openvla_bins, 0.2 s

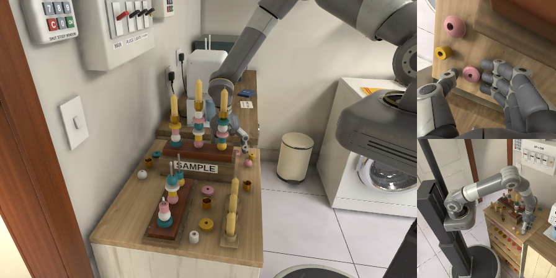R 75 53 1040, 11 86 50, -97 19 -12, 50, tips 0 -73 176, 30 -4 167, 0 0 171, -30 -4 167. Base. Camera 564, 2 -87 -48

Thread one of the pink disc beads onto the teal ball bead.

128 129 129 128 128 128 85 128 128 128 128 128 128 128 129 128 128 128 128 128 128 128
